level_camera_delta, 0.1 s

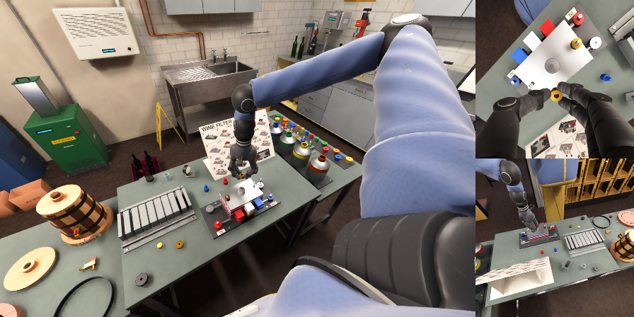R 21 588 539, -1 100 0, -96 -1 28, 10, tips 0 -17 176, 15 14 178, -15 17 178. Base. Camera 775, 0 67 74, 100 0 0

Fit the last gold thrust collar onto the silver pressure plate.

R543490489500506499490t500505498i500496499m500495498 B500500500
